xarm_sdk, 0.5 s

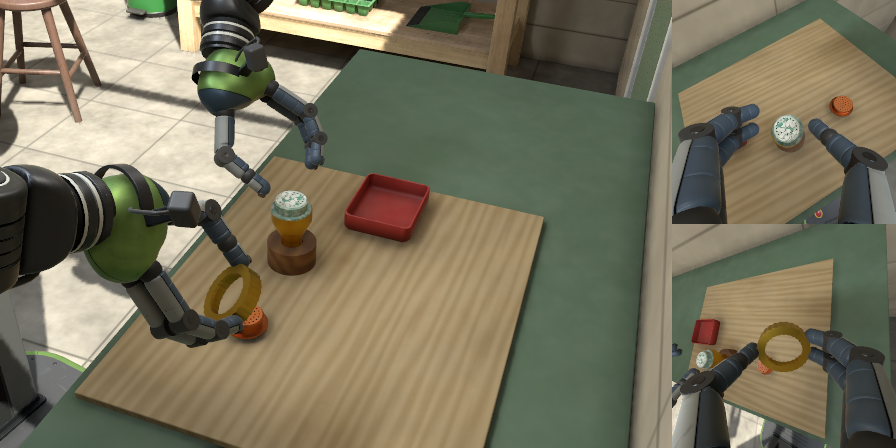R 605 -117 163, 47 48 -74, 33 -88 -35, 49, tips 0 -35 145, 12 30 146, -12 32 147. L 519 114 140, 70 -16 -70, -40 -90 -20, 54, tips 0 36 145, 12 -35 147, -12 -35 147. Camera 934 -537 622, -38 72 -59, 87 49 4
right.set_servo_cartesian([604.8, -117.1, 163.3, -154.8, -34.9, 5.8])
right.set_gripper_position(333)
right.move_thumb(0.0, -35.1, 145.0)
right.move_index(11.5, 30.5, 146.3)
right.move_middle(-11.5, 32.2, 146.6)
left.set_servo_cartesian([519.1, 114.0, 139.9, -164.2, -43.7, -35.0])
left.set_gripper_position(362)
left.move_thumb(0.0, 35.9, 145.4)
left.move_index(11.5, -34.8, 146.5)
left.move_middle(-11.5, -35.2, 146.7)

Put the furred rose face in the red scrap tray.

right.set_servo_cartesian([604.8, -117.2, 163.3, -154.7, -34.9, 5.8])
right.set_gripper_position(234)
right.move_thumb(0.0, -20.1, 142.0)
right.move_index(11.5, 18.5, 144.3)
right.move_middle(-11.5, 17.2, 143.6)
left.set_servo_cartesian([524.1, 110.2, 108.5, -164.3, -43.7, -35.0])
left.set_gripper_position(252)
left.move_thumb(0.0, 23.9, 145.4)
left.move_index(11.5, -22.8, 146.5)
left.move_middle(-11.5, -23.2, 146.7)
